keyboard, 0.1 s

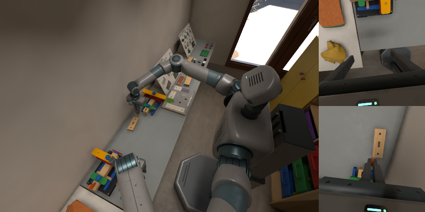R -176 935 740, -1 100 0, -93 -1 37, 7. L -104 755 167, 0 100 0, 36 0 93, 128. Base. Camera 1052, 0 76 65, 100 0 0

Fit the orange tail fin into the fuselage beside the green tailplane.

R> d12 r4 w12 e1 x7
